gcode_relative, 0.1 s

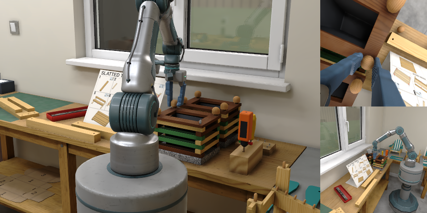R 586 0 186, -1 1 -100, 20 98 1, 29. Base. Camera -1107 -351 647, 94 22 -27, 23 -97 0

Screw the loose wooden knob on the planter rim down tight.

G91 G1 X2.6 Y-2.0 Z0.0 A-0.2 B0.0 C-12.2 S19.4
